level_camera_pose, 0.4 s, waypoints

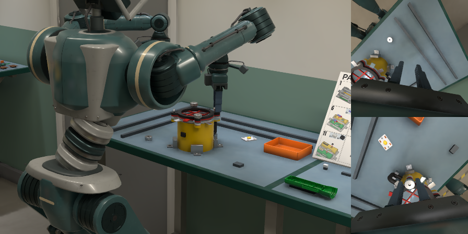R 145 518 1906, 0 100 0, 7 0 -100, 32. L -52 464 2074, -1 100 1, 8 0 100, 31. Base. Camera 659, 0 28 96, 100 -1 0
R536629727500600500507500400032 L487616768499600501508500600031 B500500500

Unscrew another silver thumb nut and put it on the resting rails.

R536630727500600501454501411022
